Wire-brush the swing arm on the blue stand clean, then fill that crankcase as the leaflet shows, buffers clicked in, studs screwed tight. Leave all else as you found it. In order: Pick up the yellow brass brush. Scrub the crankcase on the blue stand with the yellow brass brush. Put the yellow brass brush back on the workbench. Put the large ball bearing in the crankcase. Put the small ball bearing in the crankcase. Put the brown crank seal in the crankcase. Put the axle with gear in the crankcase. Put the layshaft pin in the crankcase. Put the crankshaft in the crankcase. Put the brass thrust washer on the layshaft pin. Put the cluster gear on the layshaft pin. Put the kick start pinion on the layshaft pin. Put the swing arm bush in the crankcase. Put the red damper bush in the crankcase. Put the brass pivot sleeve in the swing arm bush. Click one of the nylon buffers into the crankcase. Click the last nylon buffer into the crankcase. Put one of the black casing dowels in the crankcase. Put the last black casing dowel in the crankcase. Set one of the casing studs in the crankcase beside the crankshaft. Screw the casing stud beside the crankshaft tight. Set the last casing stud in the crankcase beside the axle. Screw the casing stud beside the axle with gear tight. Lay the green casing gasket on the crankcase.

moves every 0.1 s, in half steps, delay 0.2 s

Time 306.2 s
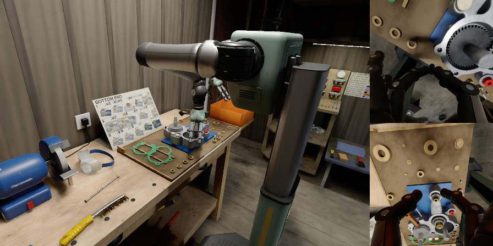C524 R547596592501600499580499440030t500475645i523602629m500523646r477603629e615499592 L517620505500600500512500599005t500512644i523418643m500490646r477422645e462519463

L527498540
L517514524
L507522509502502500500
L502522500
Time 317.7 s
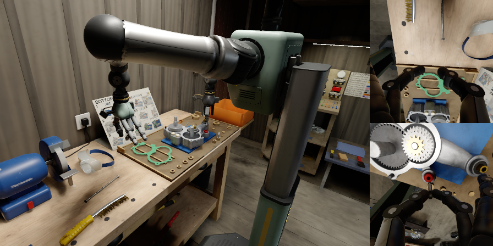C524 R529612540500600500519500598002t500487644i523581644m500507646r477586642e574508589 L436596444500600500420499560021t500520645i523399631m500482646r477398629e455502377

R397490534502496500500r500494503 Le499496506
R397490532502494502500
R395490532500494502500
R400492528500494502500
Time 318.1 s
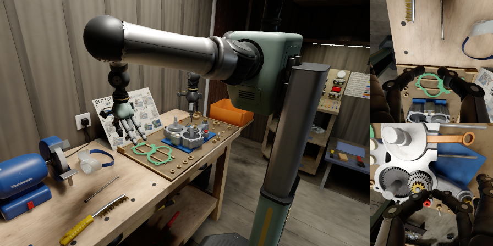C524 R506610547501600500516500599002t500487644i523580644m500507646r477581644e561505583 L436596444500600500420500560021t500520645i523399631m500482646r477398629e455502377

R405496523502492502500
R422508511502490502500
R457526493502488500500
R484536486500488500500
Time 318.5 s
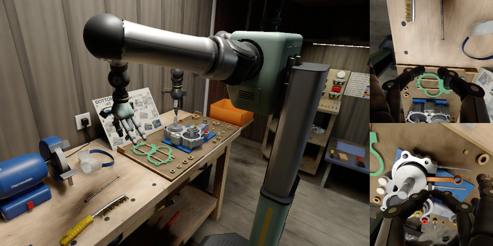C524 R481609553501600500510500600002t500487644i523580644m500507646r477579645e545506571 L436596444500600500420499560021t500520645i523399631m500482646r477398629e455502377

R499534492
R504524498
R506510501
hold
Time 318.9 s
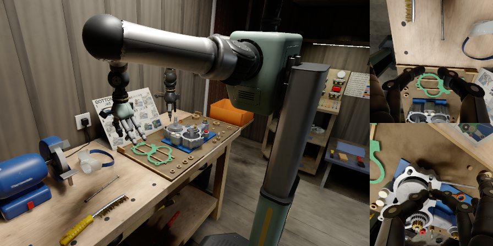C524 R477616551501600500503500600002t500487644i523580644m500507646r477579645e541511568 L436596444500600500420499560021t500520645i523399631m500482646r477398629e455502377

hold
R502498498
R502500498502500500500
R500504500504500500500
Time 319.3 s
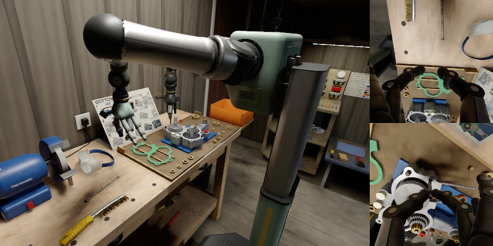C524 R477617551501600500503500600002t500487644i523580644m500507646r477579645e541511568 L436596445500600500420499560021t500520645i523399631m500482646r477398629e455502377

R500508502506500499500
R500508502
R502506500
R504506500502500500500
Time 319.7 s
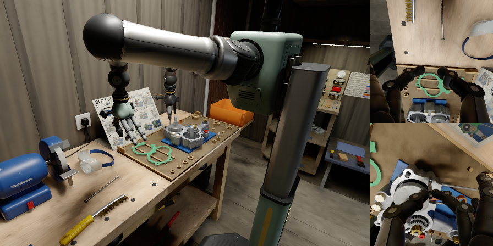C524 R476618551502600503503497600002t500487644i523580644m500507646r477579645e539512566 L436596444500600500420499560021t500520645i523399631m500482646r477398629e455502377

R504506500
R504508500
R504506500
hold
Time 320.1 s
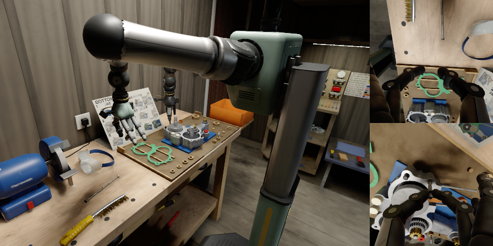C524 R476620551502600504503496600002t500487644i523580644m500507646r477579645e539513566 L436596444500600500420500560021t500520645i523399631m500482646r477398629e455502377

hold
R502500500500538500500
R502500500500576500500
R504500500500590500500
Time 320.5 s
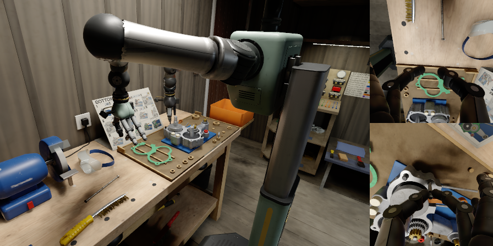C524 R476621551502600504503496600002t500488644i523580644m500507646r477579645e539513565 L436596444500600500420499560021t500520645i523399631m500482646r477398629e455502377

R504498500500592502500
R504498498500590502500e498508500
R504498498500590500500 Le497498506
R502500498500590500500e495500495
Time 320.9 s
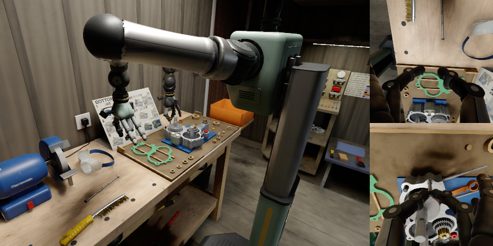C524 R477621551504600502560496580002t500488644i523580644m500507646r477579645e540518567 L436596444500600500420499560021t500520645i523399631m500482646r477398629e455502377

R502498498502590500500
R502498498502590500500e500504498
R502498498500582502500e504502502
R502498498500550502500
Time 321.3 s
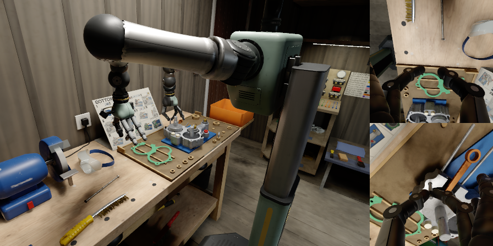C524 R477621551504600500597496524002t500488644i523580644m500508646r477579645e540518567 L436596444500600500420499560021t500520645i523399631m500482646r477398629e455502377

R502498498500520500500
hold
hold
Rt500506498i500499500m500488495r500499500
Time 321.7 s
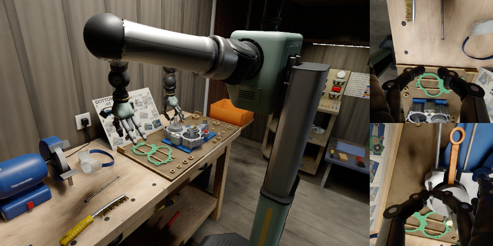C524 R477621551504600498599496484002t500488644i523580644m500508646r477579645e541519568 L436596445500600500420500560021t500520645i523399631m500482646r477398629e455501377

Rt500502499i500499500m500496498
Rt500499500i500501500m500501500r500501500
Ri500501500r500501500
Rt500499500
Rt500499500m500500499
Rt500497500m500502500
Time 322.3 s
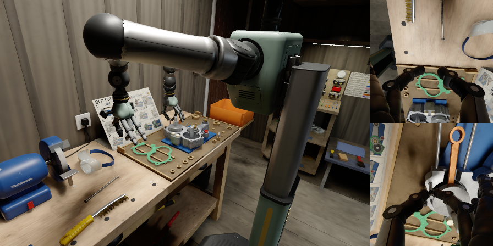C524 R477621551504600498599496484006t500487644i523581644m500510647r477579645e540519567 L436596444500600500420499560021t500520645i523399631m500482646r477398629e455501377

Rt500494500i500507496m500507499r500508496
Ri500512493m500508499r500514492
Ri500512492m500505500r500514492
R504500500498492500500i500511493r500513491
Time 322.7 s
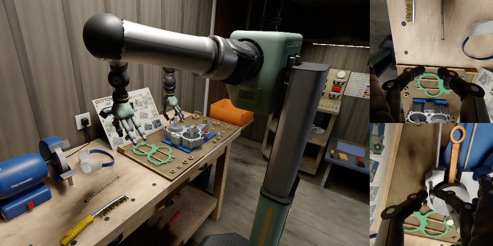C524 R477621551504600498599496484013t500484644i523584643m500514646r477583643e540519567 L436596444500600500420499560021t500520645i523399631m500482646r477398629e455501377

R504498500496456502500i500509493r500510492
R504496500494420501500i500509492r500508494
R502496502492402503500i500507494r500506495
R502496500490398503500
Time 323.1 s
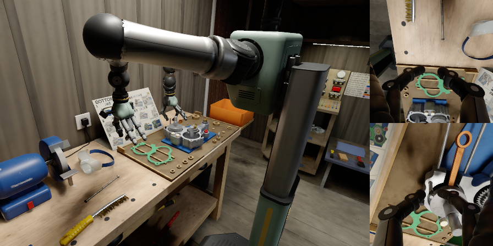C524 R477621551504600497600496507019t500481644i523597634m500518646r477598633e540518567 L436596444500600500420499560021t500520645i523399631m500482646r477398629e455501377

R504496500490396503500
R502494502491396505500
R502496502493398507500
R502498500493398507500
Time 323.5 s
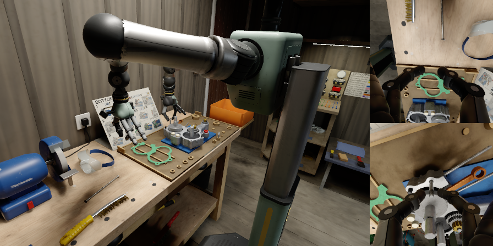C524 R477620551506600494567501574019t500481644i523603629m500518646r477603629e539513566 L436596444500600500420499560021t500520645i523399631m500482646r477398629e455501377

R504498500493398507500
R504498500493404507500e487470478
R502498500498442504500
R504496500500478502500
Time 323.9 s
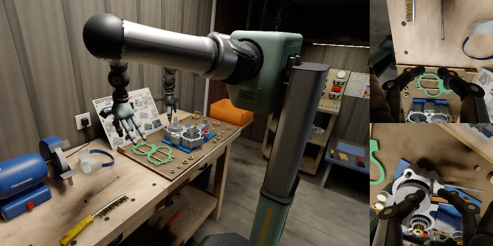C524 R476620551505600493497507600019t500481644i523603629m500518646r477603629e537507563 L436596444500600500420499560021t500520645i523399631m500482646r477398629e455501377

hold
hold
R504500500
hold
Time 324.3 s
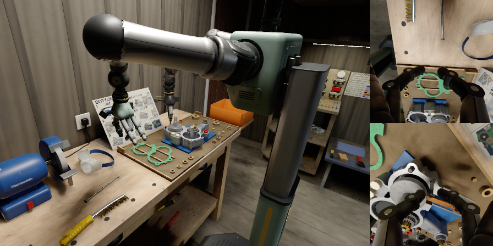C524 R476620551505600493479508597019t500481644i523603629m500518646r477603629e536504561 L436596444500600501420499560021t500520645i523399631m500482646r477398629e455502377

hold
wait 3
Rt500506500m500492497
hold
Rt500506500m500492497
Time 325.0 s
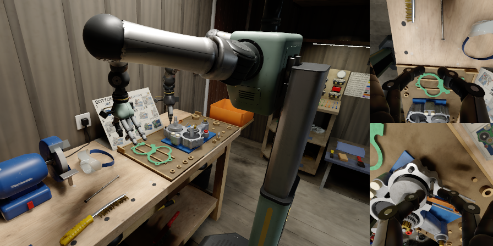C524 R476620551505600493479508598019t500481644i523603629m500518646r477603629e536504561 L436596444500600500420499560021t500520645i523399631m500482646r477398629e455502377

Rt500507499m500493497
Rt500508499m500493497
Rm500493497
Rt500508499m500493497
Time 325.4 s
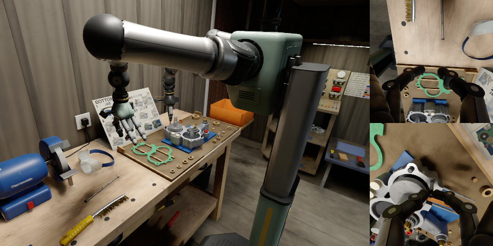C524 R476620551505600493479508598004t500488645i523603629m500509643r477603629e536504561 L436596444500600500420499560021t500520645i523399631m500482646r477398629e455502377

Rt500508498
Rt500509498
R504500502t500511496
Rt500512495
hold
R504500502500508500500
R504500502502546496500
R504500502505586495500
R504500502507604493500
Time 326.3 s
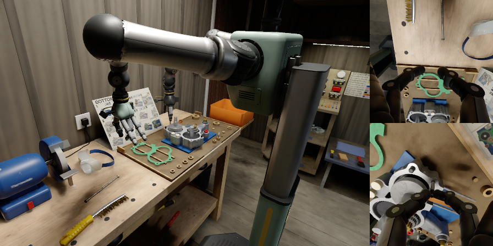C524 R476620551505600493481508598002t500490645i523603629m500510644r477603629e536504562 L436596444500600501420499560021t500520645i523399631m500482646r477398629e455502377

R506500503507606493500
R506500503507610493500
R506500501507610493500
R506500501505610493500
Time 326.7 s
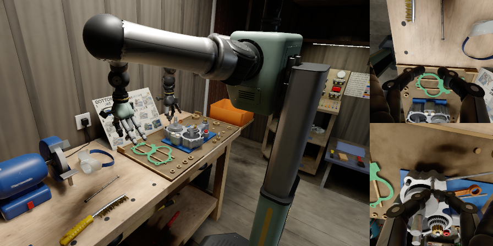C524 R476620551505600493558503581002t500491645i523603629m500511644r477603629e539511565 L436596444500600500420500560021t500520645i523399631m500482646r477398629e455502377

R508500501505610493500
R508502499507606493500
R508500497507606493500
R508500497505606493500e496514498
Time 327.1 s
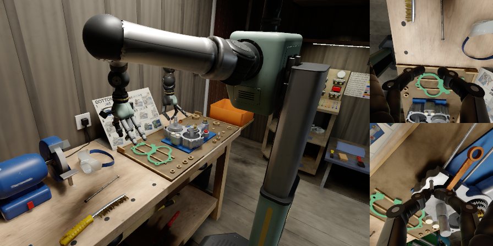C524 R476620551505600493599496512003t500491645i523603629m500511644r477603629e541518568 L436596444500600500420500560021t500520645i523399631m500482646r477398629e455502377

R506502497505608493500e497506494
R507500495505606493500e491506495
R507500493505608493500e493506495
R505500493505606493500e495500491
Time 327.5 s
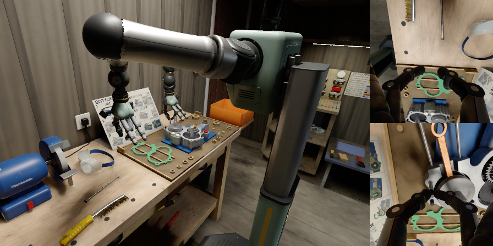C524 R476620551505600493583492445003t500491645i523603629m500511644r477603629e541519568 L436596445500600500420500560021t500520645i523399631m500482646r477398629e455501377

R505500493505604493500e493500491
R503500492505606493500e491502491
R503500492503606492500e493506493
R501500492505610493500e491502491
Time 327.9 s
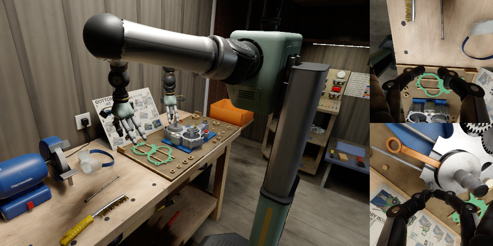C524 R477620551505600494516493401002t500491645i523603629m500511644r477603629e541519568 L436596445500600500420499560021t500520645i523399631m500482646r477398629e455501377

R501500494505608495500e495504495
R499500494505604495500e495504493
R499500494505606495500e493500493
R498500496505608495500
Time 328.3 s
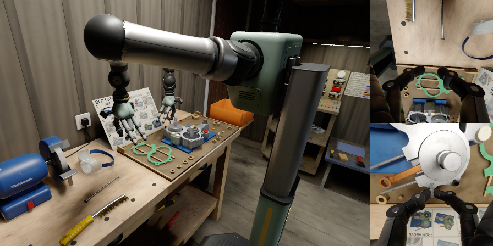C524 R477620551505600493439498421002t500491645i523603629m500511644r477603629e541519568 L436596445500600500420499560021t500520645i523399631m500482646r477398629e455502377

R498500496505608495500e495502495
R498500498505606493500e489500491
R498500498505606493500e491500491
R498500500505606495500
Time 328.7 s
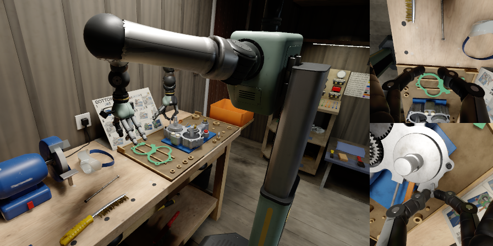C524 R477620551505600493400505500002t500491645i523603629m500511644r477603629e540520567 L436596444500600500420499560021t500520645i523399631m500482646r477398629e455502377

R498500500507600495500
R500500500504560498500
R498500500502522500500
hold
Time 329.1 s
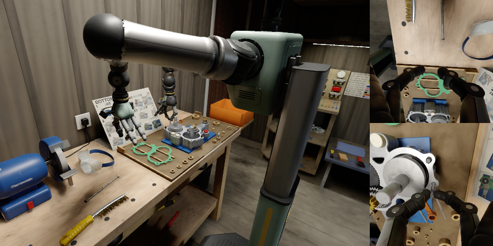C524 R477620551506600493423509563002t500491645i523603629m500511644r477603629e541522568 L436596444500600500420499560021t500520645i523399631m500482646r477398629e455502377

hold
Rt500503499m500494498
R500500502498490502500t500501499m500498499
R500500500496454503500t500500499m500501500
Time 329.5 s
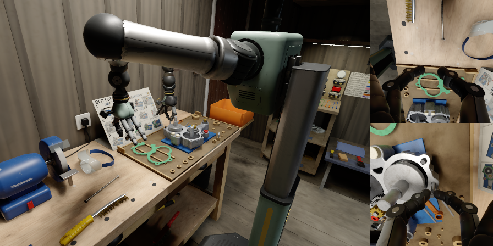C524 R477620551506600493430509571002t500491645i523603629m500511644r477603629e541523568 L436596444500600500420499560021t500520645i523399631m500482646r477398629e455502377

R500500500495414507500t500500499e491474493
R502500500495394509500m500502500
R502498500495390507500t500500499
R502498500493392507500t500499500m500503501
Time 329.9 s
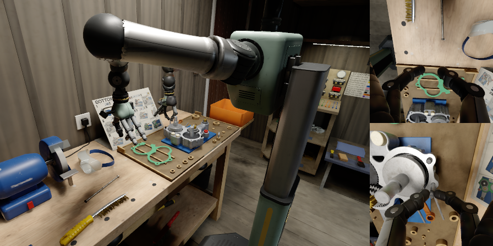C524 R476621551505600493411508544005t500488645i523603629m500511644r477603629e540520567 L436596445500600500420500560021t500520645i523399631m500482646r477398629e455502377

R502498500493394507500t500497500
R504498500493390507500m500502500e487468488
R504498498493390507500m500500499
R504496500493394507500m500498500
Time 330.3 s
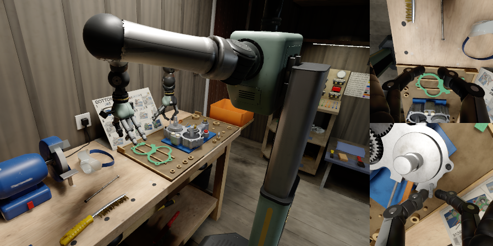C524 R476621551505600493406502465010t500486645i523603629m500514644r477603629e539515566 L436596444500600500420499560021t500520645i523399631m500482646r477398629e455502377

R506498499493392509500t500497500m500501502e495490491
R504498500495394509500t500496499m500502502e498500498
R506500501495392507500t500496500e498508500
R504498500493394507500m500502501e495504493
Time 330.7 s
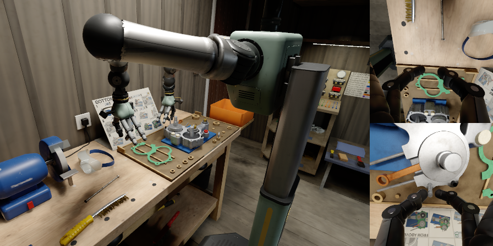C524 R476620550505600493462495408012t500484645i523603629m500514644r477603629e538509564 L436596444500600500420499560021t500520645i523399631m500482646r477398629e455502377

R504500500493392507500t500499500m500502501e495504493
R504498500495390507500e496500498
R504498500495392507500e496500498
R504498500493392507500e496500498
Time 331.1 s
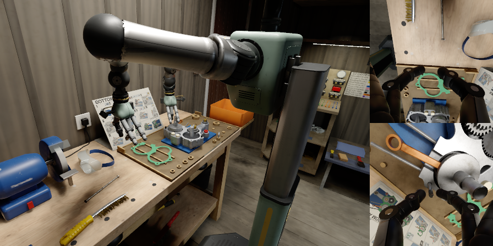C524 R477621551505600493550491414018t500481645i523603629m500516646r477603629e538509565 L436596445500600500420499560021t500520645i523399631m500482646r477398629e455502377

R504498500493394507500e495504493
R504498502495394507500e495504493
R502498502495394507500e496504498
R502498500493394507500e496502498
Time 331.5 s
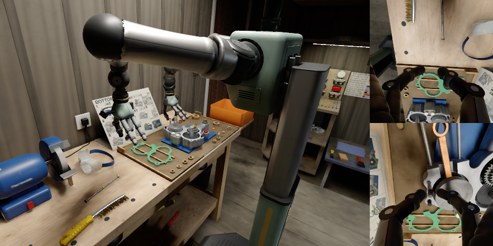C524 R477620551505600493597493478018t500481645i523603629m500517646r477603629e538509564 L436596444500600500420499560021t500520645i523399631m500482646r477398629e455502377

R504498500493394507500e498504500
R504498500493392507500e496502498
R502500500493394507500e495502495
R502500500495392509500e497502496
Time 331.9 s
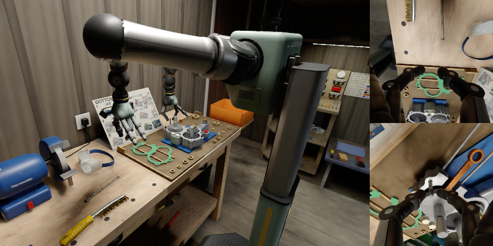C524 R477620551505600493584499555018t500481645i523603629m500517646r477603629e538509564 L436596444500600500420499560021t500520645i523399631m500482646r477398629e455501377

R502498502495392509500
R502496502493392507500
R502496500493398507500
R504498498498436504500
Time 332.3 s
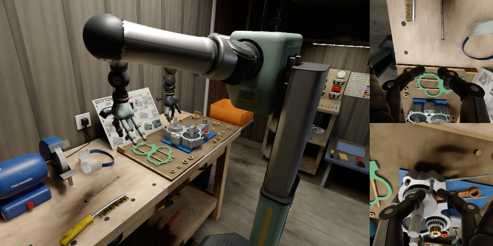C524 R476621551505600493528505596018t500481645i523603629m500517646r477603629e538508564 L436596444500600500420500560021t500520645i523399631m500482646r477398629e455502377

hold
hold
hold
hold
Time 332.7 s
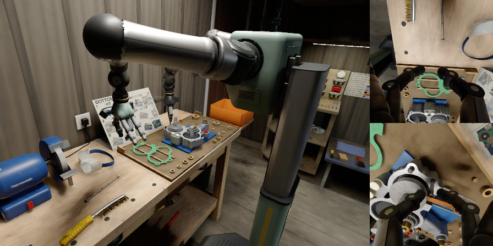C524 R476620551505600493479508597018t500481645i523603629m500517646r477603629e536504561 L436596444500600500420499560021t500520645i523399631m500482646r477398629e455502377

Rt500506501m500497501
Rt500507499m500492497
Rt500508499m500492497
Rt500509498m500492497
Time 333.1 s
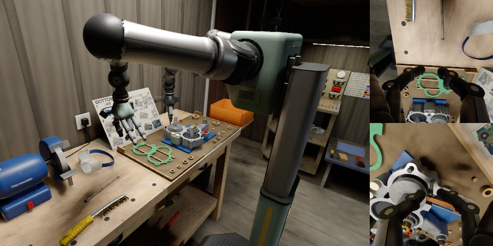C524 R476620551505600493480508598017t500482645i523603629m500517646r477603629e536504561 L436596445500600500420499560021t500520645i523399631m500482646r477398629e455502377

Rt500509498m500493497
Rt500509498m500493497
Rt500509498
Rt500510497
R504500502t500511496
Rt500513494
Rt500514493
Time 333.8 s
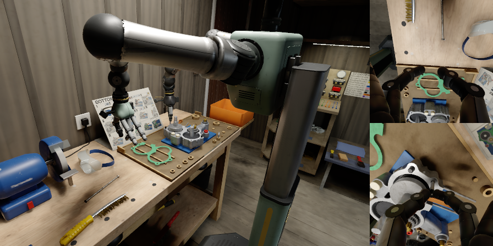C524 R476620551505600493480508598003t500490645i523603629m500510644r477603629e536504561 L436596444500600500420499560021t500520645i523399631m500482646r477398629e455502377

hold
R503500504500508500500
R503500504502544498500
R503500504505586495500
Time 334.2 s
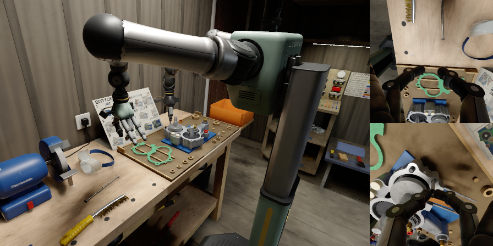C524 R476620550505600493480508598002t500491645i523603629m500511644r477603629e536504561 L436596444500600501420499560021t500520645i523399631m500482646r477398629e455502377

R503500504507604493500
R505500505507610493500
R505500505507610493500
R506500503507610493500
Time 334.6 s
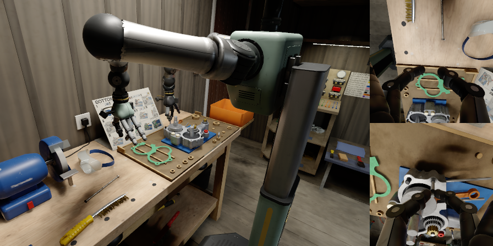C524 R476620550505600493541504591002t500492644i523603629m500512645r477603629e537508563 L436596444500600500420500560021t500520645i523399631m500482646r477398629e455501377

R508500503507608493500
R508500501505608493500
R508500501505610493500
R508500499507610493500
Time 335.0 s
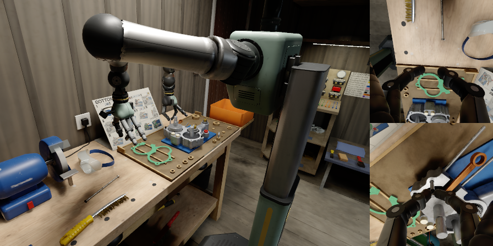C524 R476621551505600493594498534002t500492644i523603629m500512645r477603629e539514566 L436596444500600500420500560021t500520645i523399631m500482646r477398629e455502377

R508500497507610493500e500516498
R508500497505610493500e494506497
R509500495505608493500e495504495
R507500495505610491500e493504491
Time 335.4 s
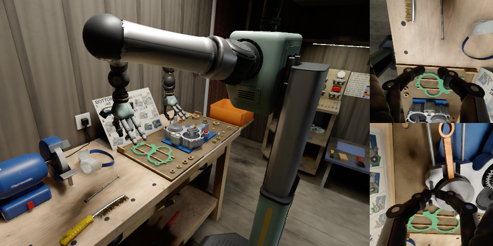C524 R476621551504600493589493454002t500492644i523603629m500512645r477603629e541519568 L436596445500600500420500560021t500520645i523399631m500482646r477398629e455502377

R507500495505608493500e493506493 Le497500508
R505498493505608493500e493504493
R505500493505610493500e495502491
R503500492505608493500e493506493
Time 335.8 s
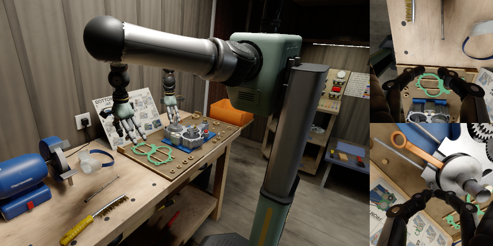C524 R477620552505600494527492404002t500492644i523603629m500512645r477603629e541520568 L436596445500600501420499560021t500520645i523399631m500482646r477398629e455503377

R501500492505610495500e495504495 Le497500508
R501498492505608495500e498504496
R499500494505610495500e497502494
R499500494505608493500e493508491
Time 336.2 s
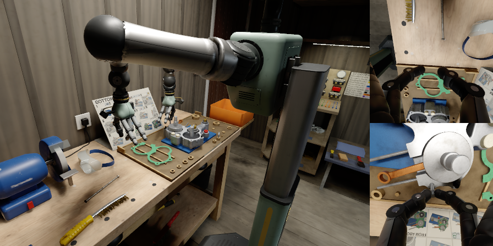C524 R477621551505600494448497415002t500492644i523603629m500512645r477603629e541520568 L436596445500600500420499560021t500520645i523399631m500482646r477398629e455502377

R497498494505606493500e491506491
R497500496505608495500e493502495
R496500498505608495500e495502495
R496498500505606495500e497498494
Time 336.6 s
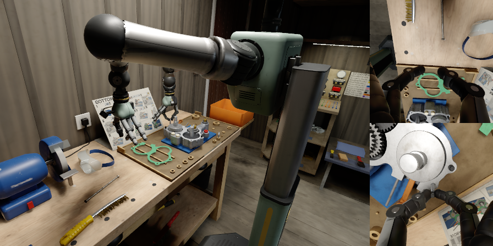C524 R477621551506600493402504479002t500492644i523603629m500512644r477603629e540520567 L436596444500600500420499560021t500520645i523399631m500482646r477398629e455502377

R496498500507608495500
R496500500507602495500
R498500502502564496500
R498500502500524500500
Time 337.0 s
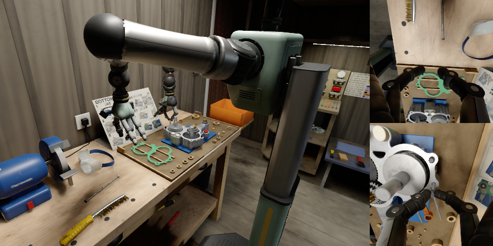C524 R477621551506600493417508555002t500492644i523603629m500511644r477603629e540521567 L436596444500600500420499560021t500520645i523399631m500482646r477398629e455502377

hold
hold
Rt500509496m500494498
R498500502500494502500t500503499m500498500
R498498502498456504500t500499500m500501500e491488493
